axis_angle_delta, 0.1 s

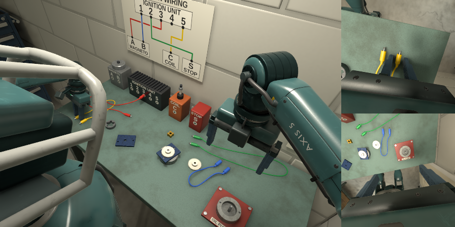R 360 -210 286, 0 0 -100, 0 -100 0, 110. L 334 447 14, -25 1 -97, 5 100 0, 28. Base. Camera 56 -249 665, 58 42 -70, 61 -80 3

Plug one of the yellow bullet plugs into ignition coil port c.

left position: 0.0 0.0 0.0; gripper: 0.0
base: 0.0 0.0 0.0
